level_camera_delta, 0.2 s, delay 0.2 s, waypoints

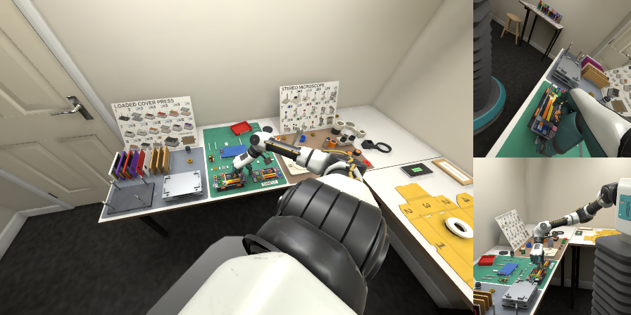R 25 664 448, -1 99 -12, -98 -3 -21, 53, tips 15 1 125, 15 93 125, 7 43 75, -10 40 66, -22 39 60. Base. Head -47 49. Camera 1504, 0 76 65, 100 0 0

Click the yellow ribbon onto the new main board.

R503501501500500500501t499499500i500500500m500500499r500500500l501500499 B500500500
